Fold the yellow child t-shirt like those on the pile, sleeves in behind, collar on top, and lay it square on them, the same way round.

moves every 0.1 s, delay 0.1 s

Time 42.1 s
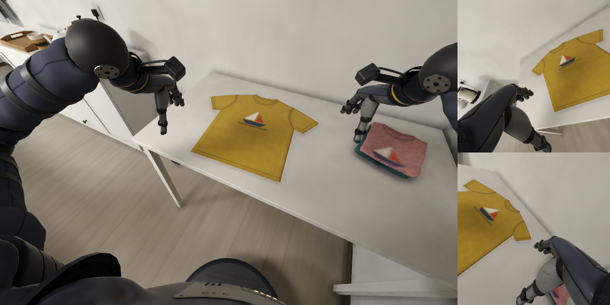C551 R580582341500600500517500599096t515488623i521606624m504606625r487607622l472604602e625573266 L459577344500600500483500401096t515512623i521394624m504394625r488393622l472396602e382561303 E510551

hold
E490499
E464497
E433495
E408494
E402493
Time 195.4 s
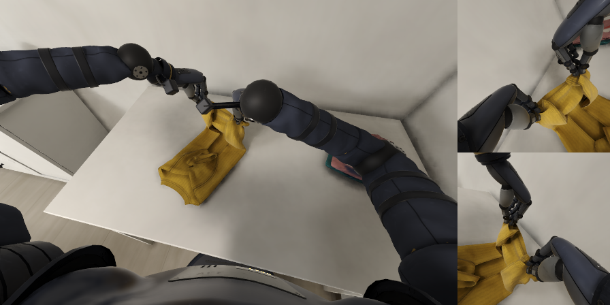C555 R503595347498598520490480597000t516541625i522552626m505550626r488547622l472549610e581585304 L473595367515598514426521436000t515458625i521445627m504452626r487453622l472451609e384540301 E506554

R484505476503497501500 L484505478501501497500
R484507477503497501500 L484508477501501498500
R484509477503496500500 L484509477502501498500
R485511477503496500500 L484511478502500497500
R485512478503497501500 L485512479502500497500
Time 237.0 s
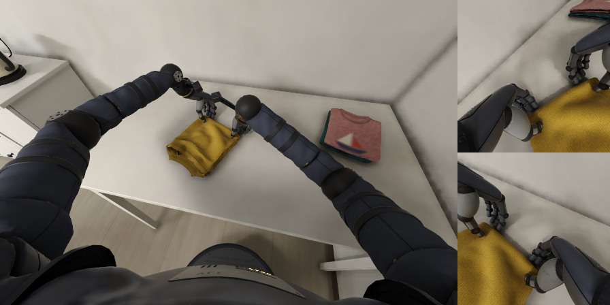C555 R503631367473596496536514592029t515525624i521569625m504569625r488569622l472571609e568604297 L475631388509596474435486425029t515475624i521431625m504431625r488430621l472428609e410576317 E506554

R500503500 L501502499
R500503500 L500502500
R500503500 L500503500
R500504500 L500503500
R500505500 L500503500t500501501
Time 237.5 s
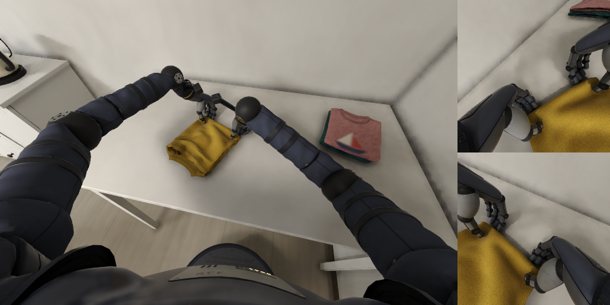C555 R503632367473596496536514592029t515525624i521569625m504569625r488568622l472571609e569604297 L475632388509596474435486425029t515475624i521431625m504431625r488430621l472428609e410576317 E506554

R500500500r499501500 L500500500
hold
Lt501501500
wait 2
Rt500501500
hold
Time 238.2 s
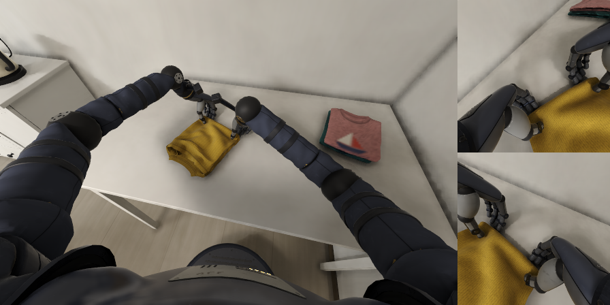C555 R503632367473596496536514592028t515525624i521569625m504569625r487569621l472571609e568604297 L475632388509596474435486425030t516476625i521431625m504431625r488430621l472428609e410576317 E506554

Rr501500500
hold
R500501499 L500501500t499500500
R499503499
R499504500r499500500 L500502499
R498505500
L500503500
Rt499500500r500501501
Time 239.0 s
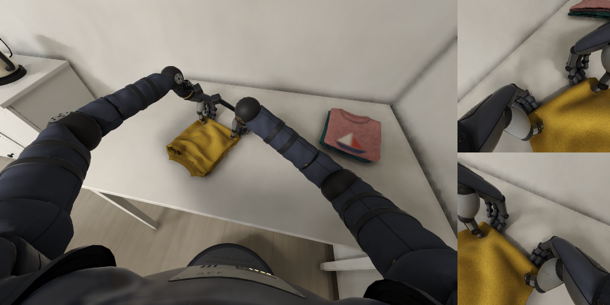C555 R503632367473596497536513592028t515526624i521569625m504568625r487568621l472571609e568605297 L475632388509596474435486425029t515475624i521431625m504431625r488431621l472428609e410577317 E506554

L500503500r500500501
L500504499
hold
Rt500499500 Lr499499501
Rr500501502
Rm500501501 Lr500498501
R499505499m500500501 Lt501500500
Rr500502501
hold
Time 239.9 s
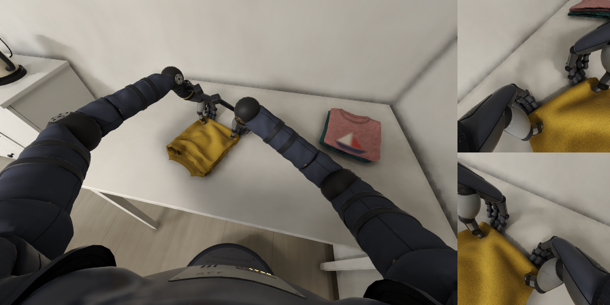C555 R503632368473596497536513592029t515525624i521569625m504569626r488568622l472571609e568604297 L475632388509596475435487425029t515475624i521431625m504431625r488431622l472428609e410577317 E506554

Rt500505500i500495500m500494500r500495500l500495500 Lt500495500i500504500m500504500r500504500l500505500
R499505498 L499504499r500505500
R498505497t500505500i500495500m500494499r500494500l501495500 L498504498t500495500i500504500m500505500r500505500l501505500
R498504497t500505500i500495500m500494500r500495500l501495500 L497503498t500495500i500504500m500504500r500504500l501505500
Rt500505500i500495500m500495500r500495500l500495500 L498503498t500495500i500504500m500504500r500504500l500505500
R499503498t500505500i500495500m500495500r500496500l500496500 L498503498t500495500i500504500m500505500r500504500l500505500
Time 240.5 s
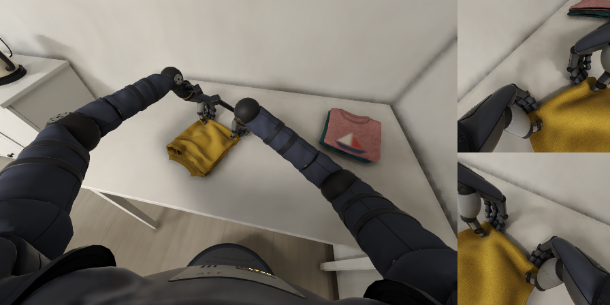C555 R502632367473596497536513592017t515530625i521563625m504561625r488561621l473564609e568605297 L474633387509596475435486425019t515470625i521436625m504437625r488437621l473435609e409577317 E506554

R499503497t500506500i500494500m500494500r500495500l500496500 L498503498t500494500i500505500m500505500r500504500l500505500
R499503497t500506500i500494500r500495500l500495500 L498503498t500494500i500505500m500505500r500504500l500505500
R498504498t500507499i500494499m500494499r500495500 L498503498t500493499i500506500m500505500r500505500l500505500
R498504498t500508499i500493499m500493499r500495500l500495500 L498503498t500492499i500506500m500506500r500505500l500505500
Rt500503499i500493499m500493499r500495500l500495500 L498504498t500497499i500507499m500506499r500505500l500505500
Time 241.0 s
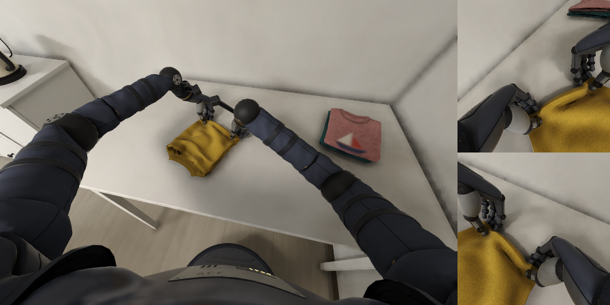C555 R502632366472596497536514592006t515534625i521556626m504555626r488553622l472557609e568605296 L474632386509596474435486425009t515466625i521441626m504442626r488444622l472443609e408577316 E506554

R499504498t500505499i499494499m500497499r500495500l500495500 Li500508499m500507499r500505500l500505500
Rt501521493i499489496m501494496l500495500 Lt499497499i500508499m500507499r500505500l500505500
Rt503536485i498482492m501490495 Li500508498m501507499r500505500
R500505499t505547474i497476487m501486492 Lt499489497i499506498m501504498
Lt501472490i498513495m501508496
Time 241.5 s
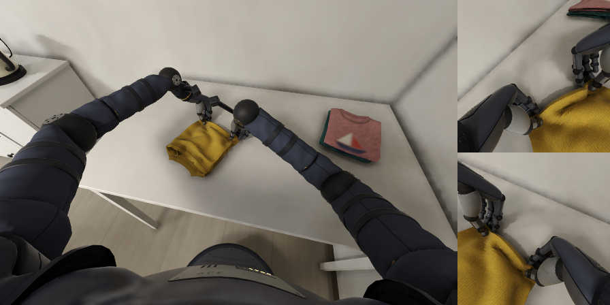C555 R501632365472596496536514592003t516535626i522553626m504553626r487548622l472549609e568606296 L473632386510596474435487425005t516468626i522448626m503448627r487451622l472451609e408577316 E506554

Lt504458480i497521490m501511493
Rt504544475 Lt505454475i497525487m501514492
hold
hold
hold
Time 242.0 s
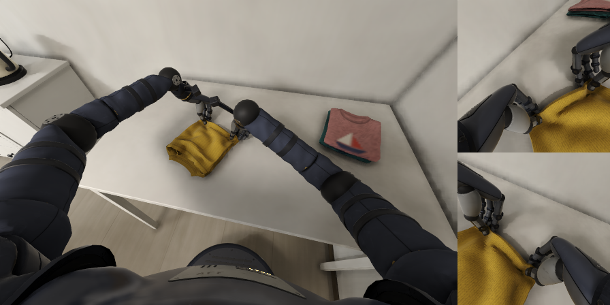C555 R501633365472596497536514592002t517536625i522554626m508554627r488548622l472549609e568606296 L473632386509596474435486425001t517464625i521448626m506448626r487452622l472451609e408577316 E506554

R499501500 L499501499
R498497499499499499500 L498497498500500500500
R497494499500499499500 L497494498
R497491498 L497492499
R498488497 L498489498501500499500
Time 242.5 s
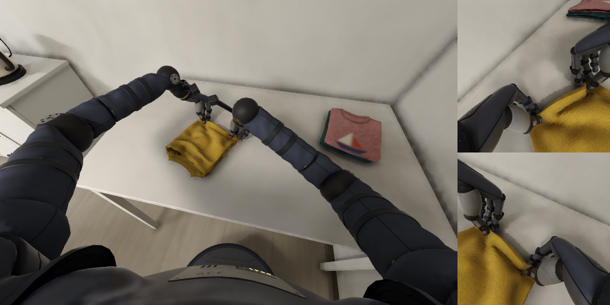C555 R501631364473596496535514593002t517537625i522554626m508554627r488548622l472549609e568605296 L473630385509596474435486425001t517464625i522448626m507448626r487453622l472451609e406576315 E506554

R498487498501499500500 L499487498
R498487498 L498487498
R498487498500499499500 L498487498
R498486498 L498486497
R498485497500499499500 L498485496500500499500
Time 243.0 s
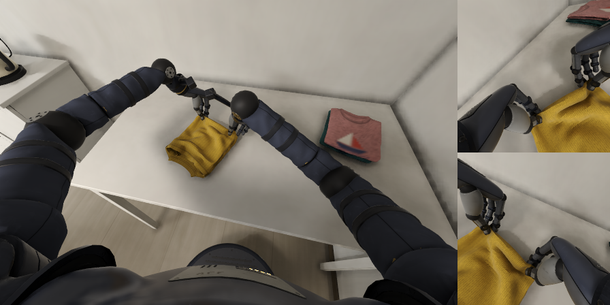C555 R500624363474597496534513593002t517537625i522554626m508554627r488548622l472549609e567603298 L472623384510596475435488425001t517464625i522448626m507448626r488453622l472451609e403574314 E506554

R498484497501499500500 L498484496501500499500
R499483497501499500500e505487508 L498483497
R499482497501498499500e510480511 L499483496
R501482497501497499500e510479510 L499483495501500499500
R501481497501497499500e510480509 L498481495501499499500
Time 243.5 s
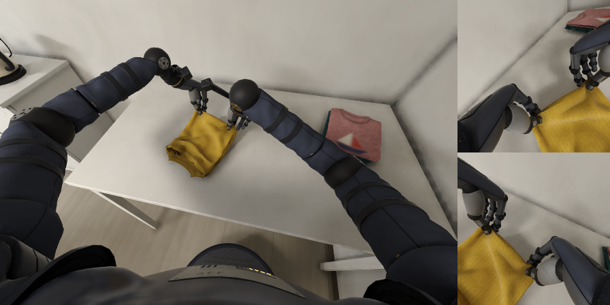C555 R499614361476597498532510594002t517537625i522554626m509554627r488547622l472549609e568597302 L471615382511597476435489425001t517464625i522448626m507448626r488453622l472451609e400571313 E506554

R500480496501497499500e510478510 L498480495501498499500
R500480495500497499500e510477509 L498480494501497499500
R500479495501497500500e509476508 L498480493
R500478496501497500500e509477507 L498479493501498499500
R501479496501496499500e506482505 L498478493501498499500
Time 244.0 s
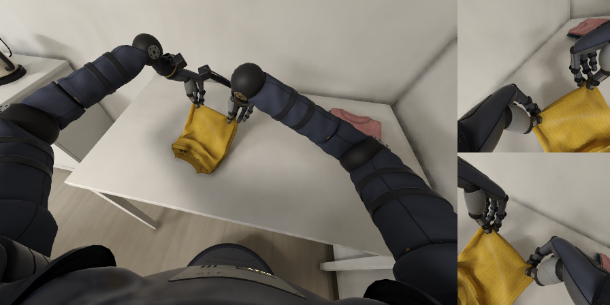C555 R499603359477597498527508596002t517537625i522554626m508554627r488547622l472549609e574585307 L470603379514597479438492422001t517464625i522448626m507448626r488453622l472451609e396566311 E506554

R500478496501496499500e502486504 L499478494501498499500
R500478496501496499500 L499479494501498499500
R500480497501497499500 L499480494501498500500
R500480497501497499500 L499480494501498500500
R500481498501496499500 L500481495501497499500
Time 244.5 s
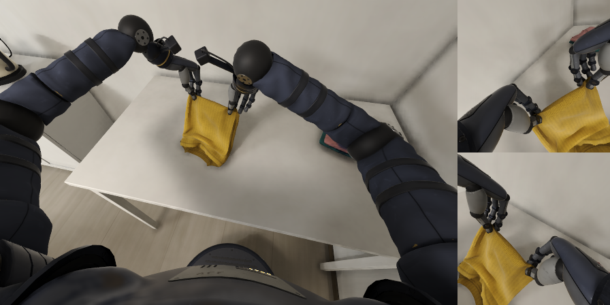C555 R499592357479598499520506598002t518537625i522554626m508554627r488547622l472549609e575577309 L469592375516597482441495419001t517464625i522448626m507447626r488453622l472451609e392562309 E506554

R500481500501496500500 L500482495502497499500e495491497
R502482500502497500500 L501482495502497499500e494490496
R503483500502497499500 L502482496502496499500
R504483501502497499500 L503483496502496499500
R505484501502497500500 L503484496502496499500
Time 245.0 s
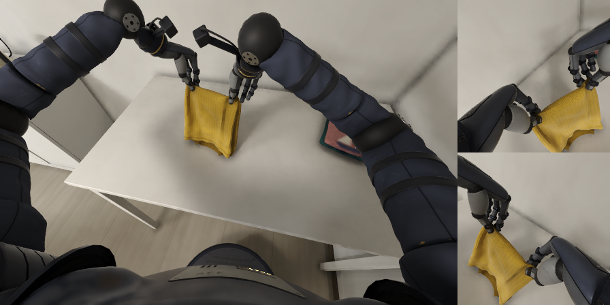C555 R500582357480598500514502599002t518537625i522554626m508554627r488547622l472549609e576571311 L470581373519597487447499415001t516464625i522448626m507447627r488453622l472451609e390557308 E506554

R506485501502497500500 L503485497502496499500
R506485502502498499500 L504485497501496499500
R507486502502498499500 L504486497501496499500
R507487502502497500500 L504487497502497500500
R506488502502497500500 L504488498502497500500
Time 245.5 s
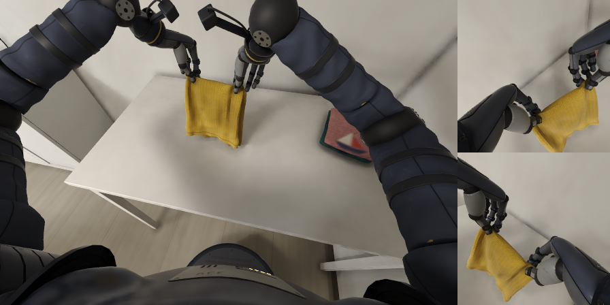C555 R504574358481598503509498600002t518537625i522554626m508554627r488547622l472549609e578567311 L472574372521597492453503412001t516464625i522448626m507447627r488453622l472451609e389554308 E506554

R506489502502498499500 L505489498502497499500
R506490502501498499500 L504490498501497499500
R506490502501498500500 L504490498501497500500
R506491503 L504491499501498500500
R505493502501499500500e505493499 L503493499501498500500
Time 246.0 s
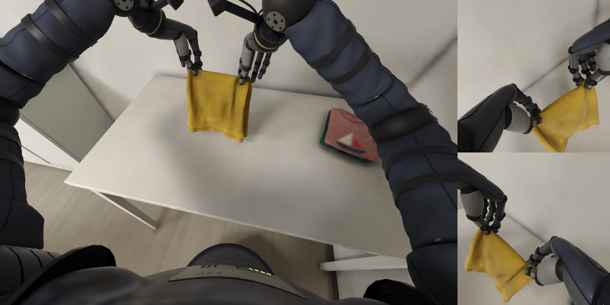C555 R507568360482598505505496600002t518537625i522554626m508554627r488547622l472549609e580564310 L474568371522597496458506409001t516464625i522448626m507447627r487453622l472451609e390552308 E506554

R502496501 L502496499
hold
L500500500
hold
hold
hold
